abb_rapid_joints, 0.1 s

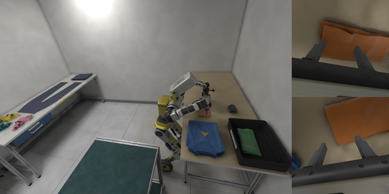R joints 117 -12 -111 85 -62 61 82, 359 155 876, 6 13 -99, -9 99 12, 72. L joints 116 90 -110 123 -84 87 39, 341 354 876, 9 -11 -99, 8 -99 12, 72. Torso joints 298. Base. Camera 327 -1159 1913, -40 75 -54, 91 39 -13
T_ROB_R: MoveAbsJ [117.2,-12.2,-110.8,84.6,-62.2,61.3,82.0], vmax, fine, tool0;
T_ROB_R: g_MoveTo 72.3;
T_ROB_L: MoveAbsJ [115.9,89.6,-109.7,123.0,-83.9,87.2,38.7], vmax, fine, tool0;
T_ROB_L: g_MoveTo 72.0;
Set_torso [298.3];
Set_base [0.0,0.0,0.0];

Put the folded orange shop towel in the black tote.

T_ROB_R: MoveAbsJ [116.0,-14.9,-111.1,83.6,-62.4,60.3,83.7], vmax, fine, tool0;
T_ROB_L: MoveAbsJ [114.7,93.1,-110.0,123.6,-85.1,87.7,36.0], vmax, fine, tool0;
